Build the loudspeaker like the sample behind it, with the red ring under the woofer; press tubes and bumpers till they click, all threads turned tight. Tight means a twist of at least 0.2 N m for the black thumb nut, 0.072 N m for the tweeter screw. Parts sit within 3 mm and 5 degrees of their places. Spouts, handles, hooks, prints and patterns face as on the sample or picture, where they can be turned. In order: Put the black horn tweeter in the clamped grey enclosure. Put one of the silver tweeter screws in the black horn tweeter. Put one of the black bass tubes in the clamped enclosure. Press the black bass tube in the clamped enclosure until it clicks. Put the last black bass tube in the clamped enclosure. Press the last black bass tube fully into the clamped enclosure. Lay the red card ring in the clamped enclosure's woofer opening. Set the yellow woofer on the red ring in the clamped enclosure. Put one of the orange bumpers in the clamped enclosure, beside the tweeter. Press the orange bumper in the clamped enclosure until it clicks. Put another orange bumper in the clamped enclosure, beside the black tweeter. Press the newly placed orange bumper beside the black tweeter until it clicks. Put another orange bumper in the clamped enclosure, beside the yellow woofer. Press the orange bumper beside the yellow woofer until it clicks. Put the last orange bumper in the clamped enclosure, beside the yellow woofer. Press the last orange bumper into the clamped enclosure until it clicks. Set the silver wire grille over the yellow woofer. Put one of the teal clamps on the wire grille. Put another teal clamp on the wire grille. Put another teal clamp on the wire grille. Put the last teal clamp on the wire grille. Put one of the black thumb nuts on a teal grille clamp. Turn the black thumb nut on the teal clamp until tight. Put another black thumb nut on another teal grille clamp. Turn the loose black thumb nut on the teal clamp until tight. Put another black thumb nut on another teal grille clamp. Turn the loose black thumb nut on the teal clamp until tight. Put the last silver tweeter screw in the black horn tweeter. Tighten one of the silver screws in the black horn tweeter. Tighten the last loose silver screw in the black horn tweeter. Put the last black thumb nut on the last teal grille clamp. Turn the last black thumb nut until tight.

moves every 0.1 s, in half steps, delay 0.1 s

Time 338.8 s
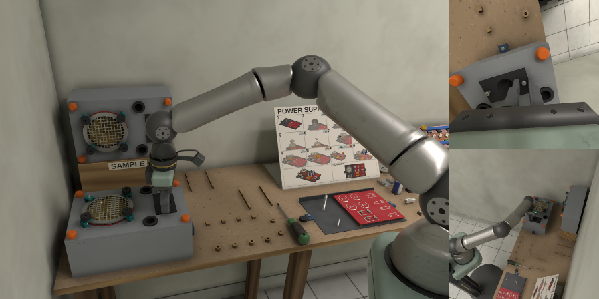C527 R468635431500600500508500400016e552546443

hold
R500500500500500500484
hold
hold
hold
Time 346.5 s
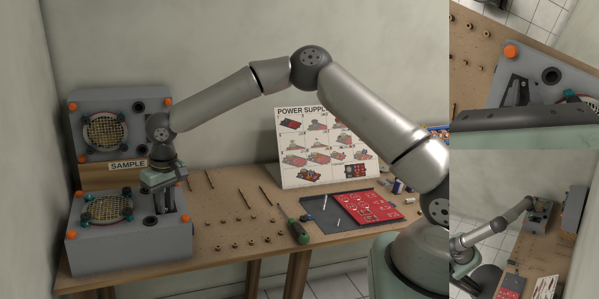C527 R468635431500600500443500418016e551541439

R500500497500398500500
R500500500500406500500
R501500501500442500500
R500500500500480500500
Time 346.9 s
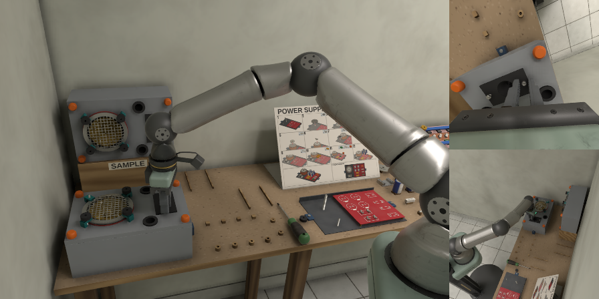C527 R468635431500600500504500400016e552545442

hold
hold
R500500500500502500484
hold
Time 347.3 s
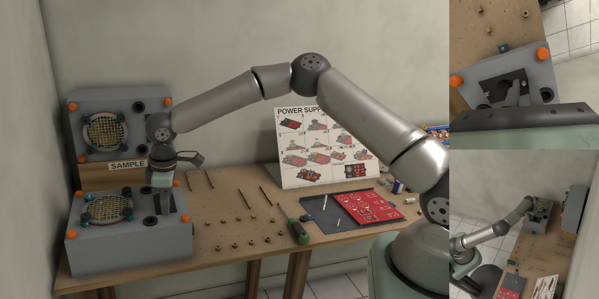C527 R468635431500600500506500400014e552545442

hold
hold
R500500500500506500500e501506504
R500500500500544500500
R500500500500584500500
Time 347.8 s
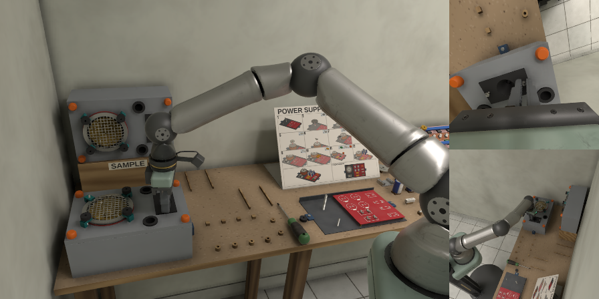C527 R468635431500600500499500400008e552545442

R500500500500600500500
R500500500500602500500
R500500500500602500500
R500500500500602500500e494482481
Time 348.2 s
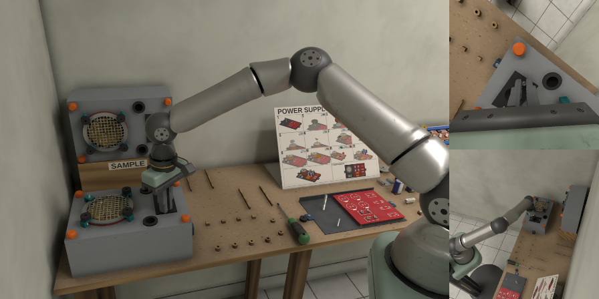C527 R468635431500600500430500429008e550539437

R499500499500602500500
R499500499500602500500
R499500499500602500500
R499500499500604500500
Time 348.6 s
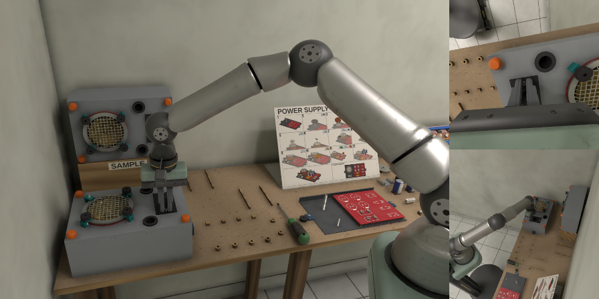C527 R468635431500600500400500500008e548535431

R499500499500604500500e494484476
R499500499500602500500
R499500499500602500500
R499500499500602500500
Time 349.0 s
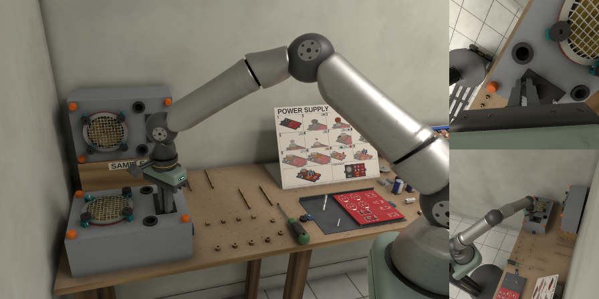C527 R468635431500600500424500565008e546532427

R499500499500602500500
R497500500500602500500
R497500500501604499500e490490471
R497500500501602499500
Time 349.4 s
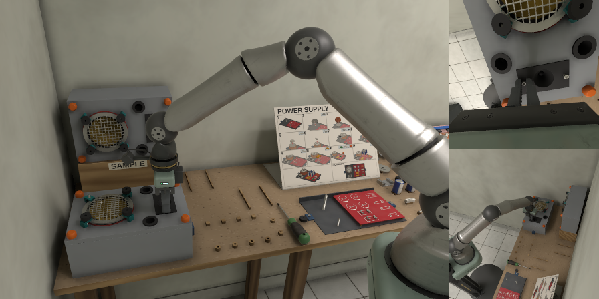C527 R468635431500600499493501600008e544529420

R497500500501602501500
R497500500501602501500
R497498500501602501500
R499498501501602501500
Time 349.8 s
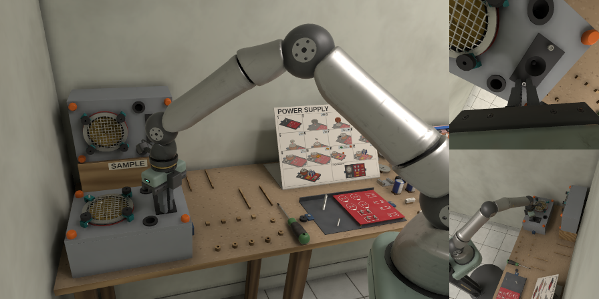C527 R468635430500600500573500568008e541526411

R499498501500604500500
R499498501500602500500e490498474
R499498501500602500500
R499498501500602500500
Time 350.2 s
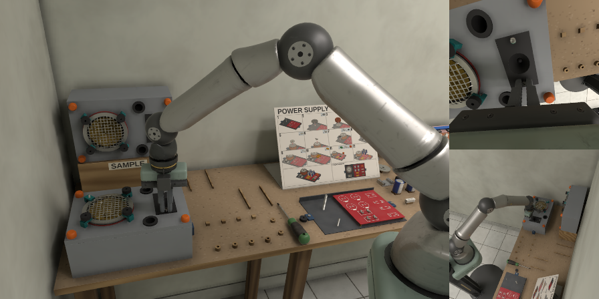C527 R468635430500600499600500495008e538526405

R499498501503602500500
R499498501503604500500
R500498500500602500500
R500498500500602500500
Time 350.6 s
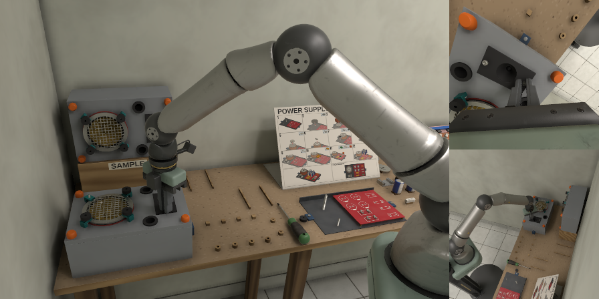C527 R468635430500600500573500432008e536526399

R500498500500602500500e490504474
R500498500500602500500
R500498500501602499500
R500498500501596499510e483512458
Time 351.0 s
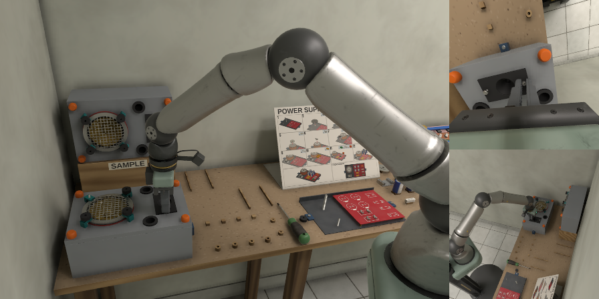C527 R468635431500600499503499400008e533527393

R500498500500558500508
R500498500500518500500
hold
hold
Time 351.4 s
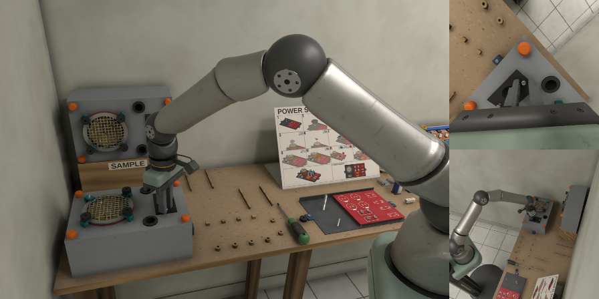C527 R467635431500600499458499409016e531529388

hold
hold
R500502500500456500500
R500500500500412500500
R501500501501400501500
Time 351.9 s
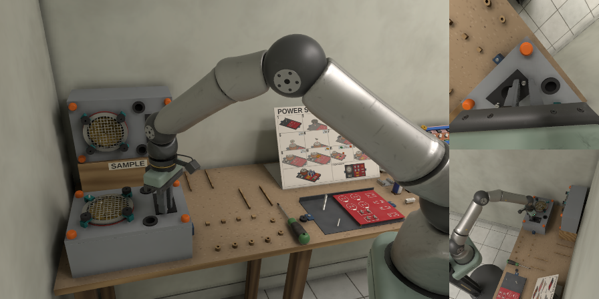C527 R467635431500600500481500402016e532528390

R501500499500398500500
R500500500500398500500
R499500501500398500500
R500500500500398500500
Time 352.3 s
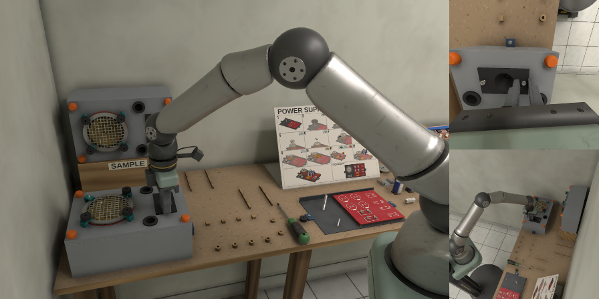C527 R468635431500600500556500417016e535526396

R500500500500398500500
R501500499500398500500
R501500499499398499500
R500500500499398499500
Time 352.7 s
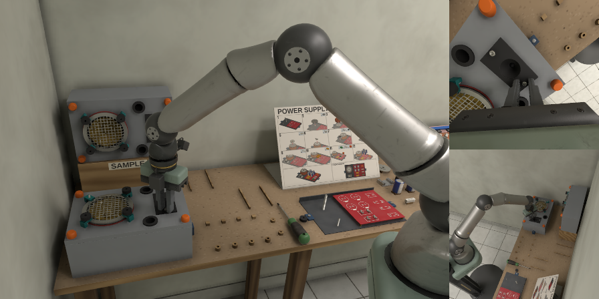C527 R468635430500600500596500472016e537526401

R499500501500398500500
R500500500500398500500
R501500499500398500500
R500500500500398500500
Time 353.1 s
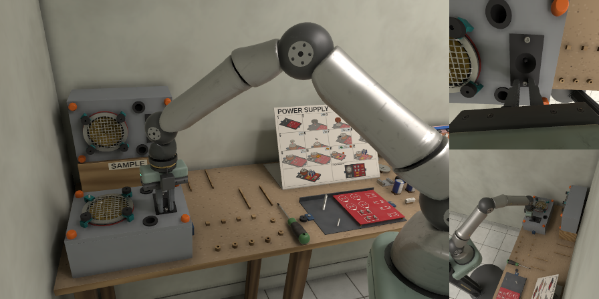C527 R468635430500600500582500558016e540526409

R500500500500398500500e514508539
R500502500500398500500
R501500501500398500500
R500500500500398500500
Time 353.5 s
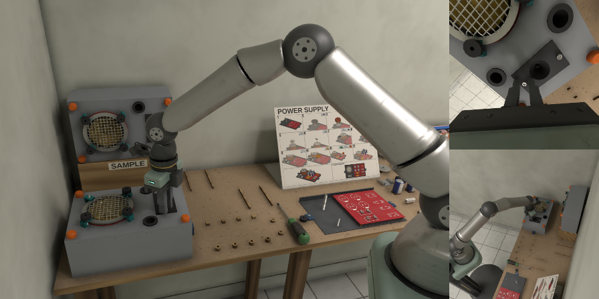C527 R468635431500600500526500597016e542527416

R500500500499398499500
R500500500499398499500
R499500499500398500500
R500500500500396500500
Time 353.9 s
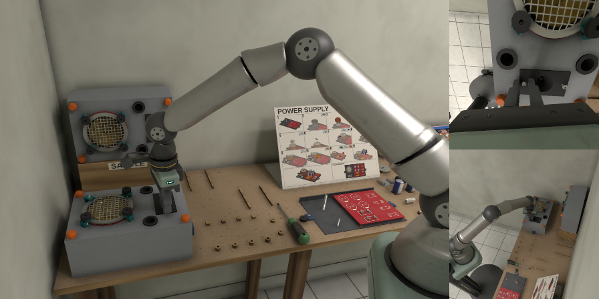C527 R468635431500600500441500581016e545530423

R500500500500398500500
R500500500500398500500
R500502500500398500500e512520533
R499500501499398501500
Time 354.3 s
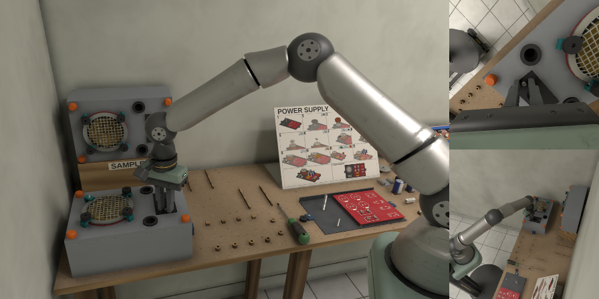C527 R468635430500600500401500514016e547534430

R501500501500398500500
R501500499500398500500
R500502497500398500500
R499500501500398500500
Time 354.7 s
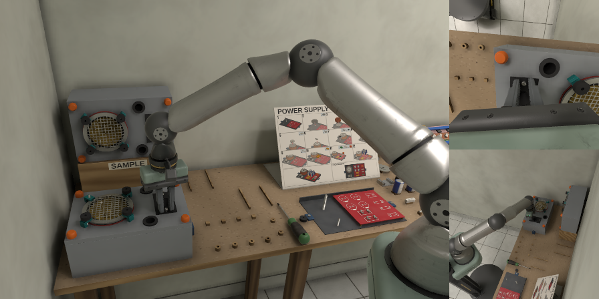C527 R468635430500600500421500439016e549538435

R500500500500398500500e509526527
R500500500500398500500
R500500500500404500500
R500500500500442500500
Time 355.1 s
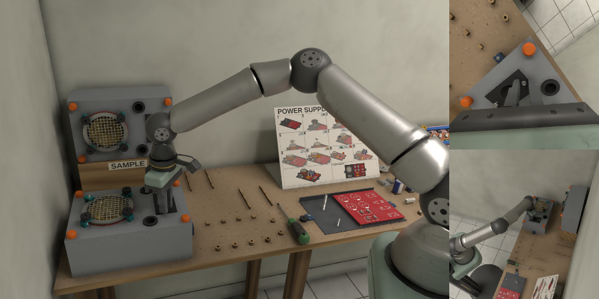C527 R468635431500600501487501401016e551543440

R500502500500480500500
hold
hold
R500500500499502499484
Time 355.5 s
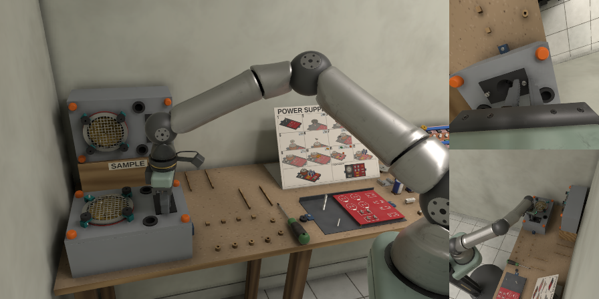C527 R468635430500600501505501400016e551544441

hold
hold
R500500500
R500500500501508501500
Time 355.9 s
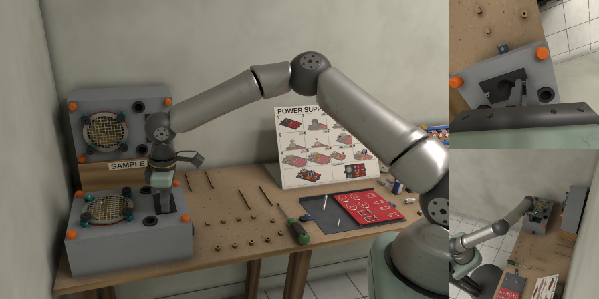C527 R468635431501600500504500400007e551544441

R500500500501544501500
R500500500500582500500
R500500500500600500500
R500500500500604500500e495482483
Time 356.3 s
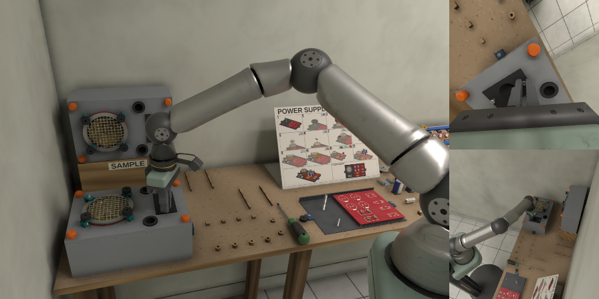C527 R468635431500600500462500408007e550540437

R500500500500602500500
R500500500500602500500
R499500499500604500500
R499500499500602500500
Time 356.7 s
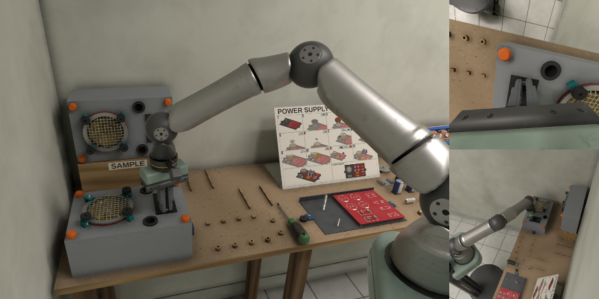C527 R468635431500600500407500463007e548536433

R499500499500602500500
R499500499500602500500
R499500499500602500500
R499500499500604500500e491488476
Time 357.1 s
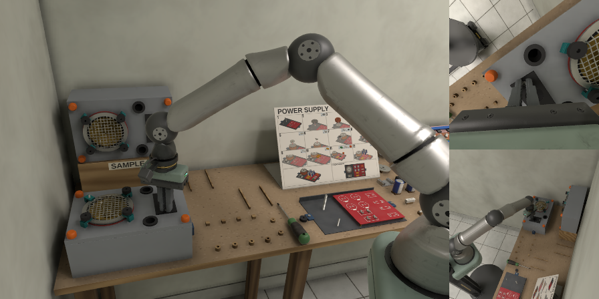C527 R468635431500600500409500541007e546531426

R499500499500604500500
R499500499500602500500
R499500499500602500500
R497500500500602500500
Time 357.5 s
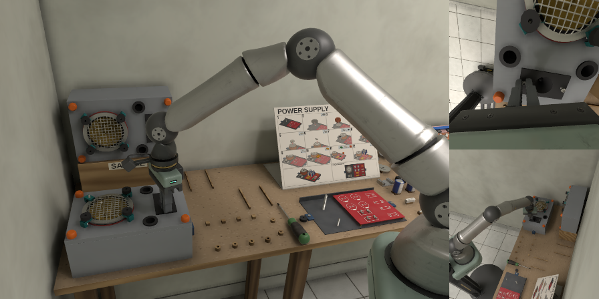C527 R468635431500600500466500594007e544529420

R497500500500602500500
R497500500500604500500
R497500500500604500500
R497500500501602501500
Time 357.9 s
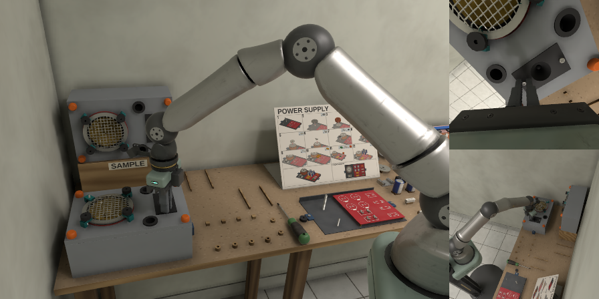C527 R468635431500600499534500594007e542527414

R497500500501602501500e491494473
R499500501500602500500
R499500501500602500500
R499500501500604500500
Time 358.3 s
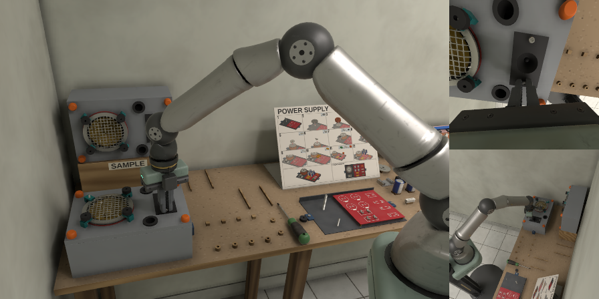C527 R468635430500600500595500532007e539526406

R499500501501604499500
R499500501501602499500
R499498501501602501500
R499498501501604501500
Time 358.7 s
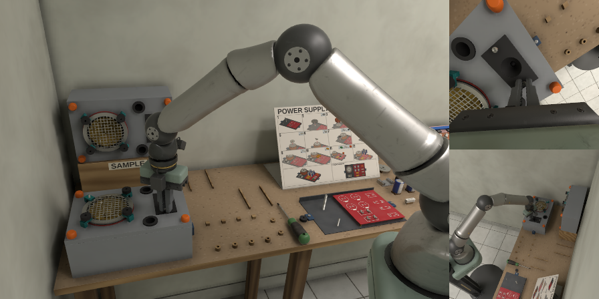C527 R468635430500600500589500454007e536526399

R500498500500602500500
R500498500500602500500e490504474
R500498500501604499500
R500498500501604499500
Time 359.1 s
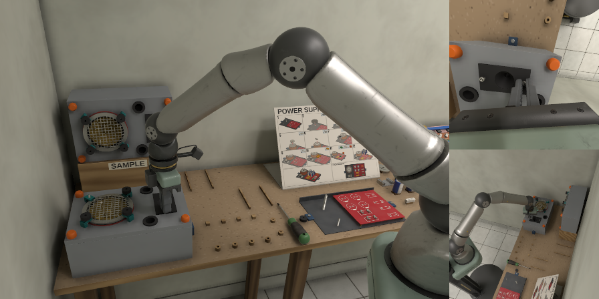C527 R468635431500600500529500404007e533527392

R500498500500602500500
R500498500500594500510
R500498500500558500509
hold
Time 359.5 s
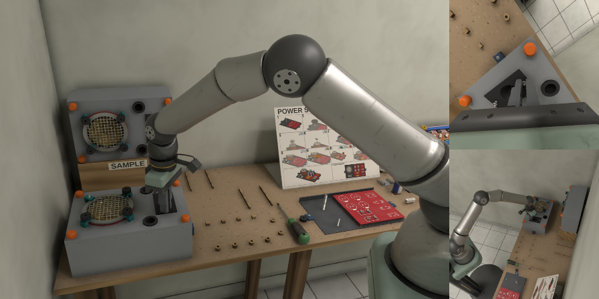C527 R467635431500600500463500407017e531529387

R501502501500502500500
hold
hold
R500500500500456500500
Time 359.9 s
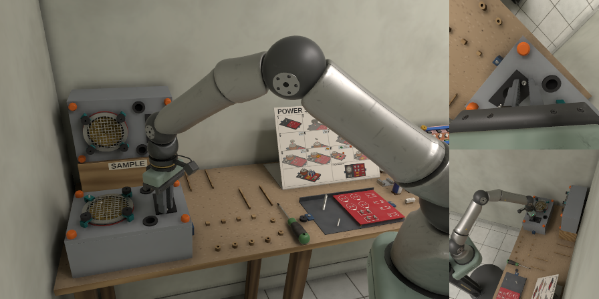C527 R468635431500600500455500411016e531529386

R501500499500412500500
R500500500500398500500
R500500500500398500500
R500500500500396500500
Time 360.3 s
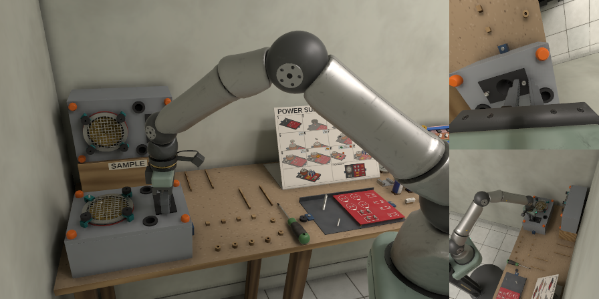C527 R468635430500600500527500404016e533527392

R500500500500396500500
R500500500500398500500
R500500500500398500500
R500500500500398500500
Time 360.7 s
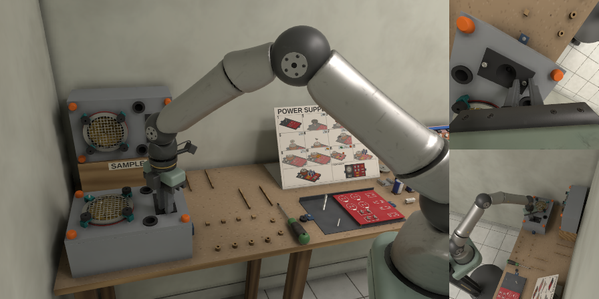C527 R468635430500600500588500452016e536526398

R500500500500398500500
R500500500500398500500
R500500500499398499500
R500500500499398499500
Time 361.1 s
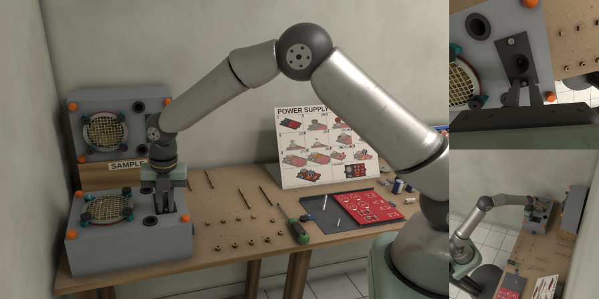C527 R468635430500600500596500529016e538526405

R501500501500398500500
R501500501500398500500
R500500500500396500500e514506539
R500502500500398500500
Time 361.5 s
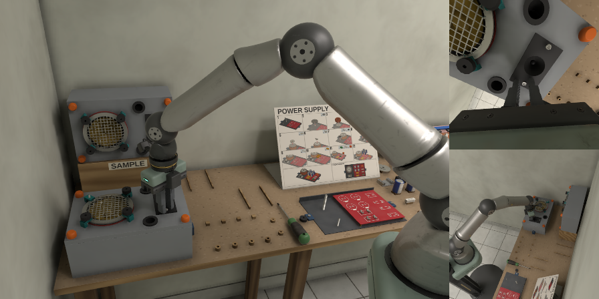C527 R468635430500600500546500589016e541527412

R500500500500398500500
R499500499500398500500
R500500500500398500500
R501500501499398499500
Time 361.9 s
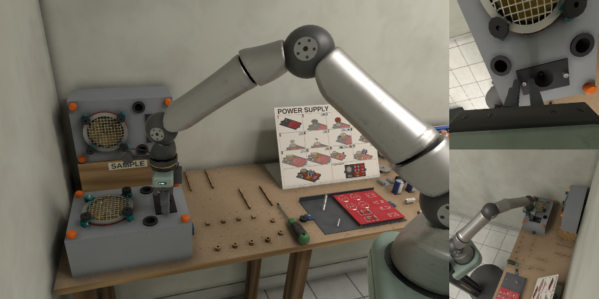C527 R468635431500600500469500595016e544528419

R500500500499398499500
R500500500500398500500
R500500500500398500500
R500500500500396500500
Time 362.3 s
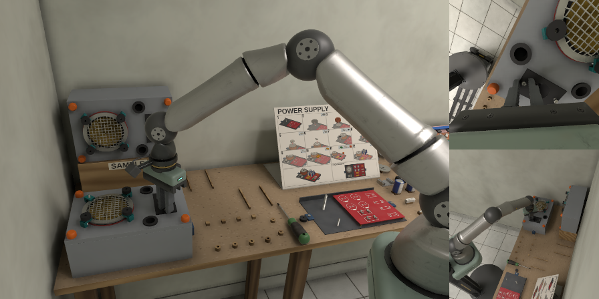C527 R468635431500600500410500544016e546531426

R500502500500396500500e512520533
R500502500500398500500
R500500500499398501500
R499500499499398501500
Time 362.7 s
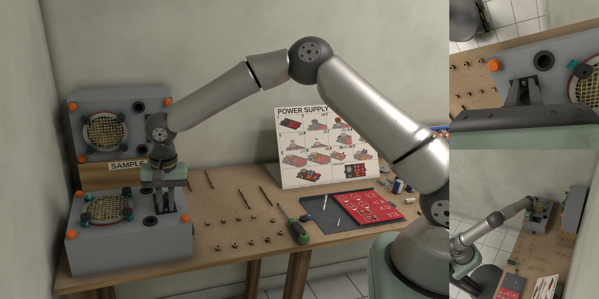C527 R468635430500600500406500466016e548536432

R500500500500398500500
R500500500500398500500
R500500500500398500500
R500500500500396500500e508526526
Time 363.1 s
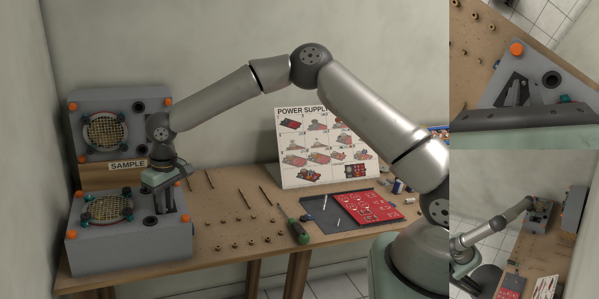C527 R468635431500600500449500414016e550539436

R500500500500404500500
R500500500500442500500
R500500500
R500500500500498500500
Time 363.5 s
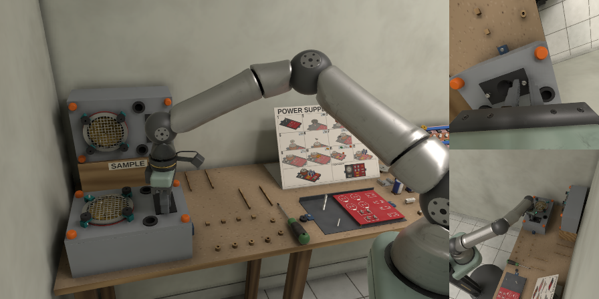C527 R468635431500600500503500400016e551543440

hold
R500500500500500500484
hold
hold
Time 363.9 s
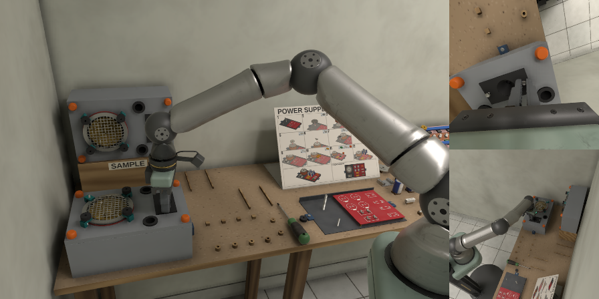C527 R468635431500600500503500400007e551543440

hold
R500500500500508500500
R500500500500544500500
R500502500500584500500
R500502500500600500500
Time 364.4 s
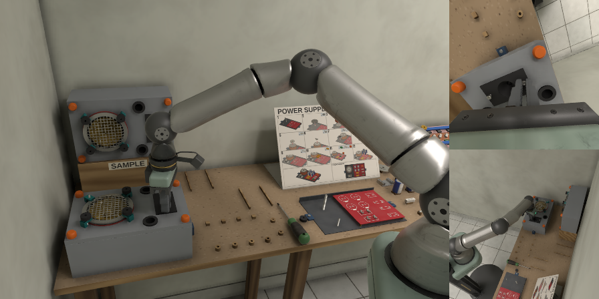C527 R468635431500600500479500402007e550541438

R500502500500602500500e494482481
R500502500500602500500
R500502500500602500500
R500502500500604500500
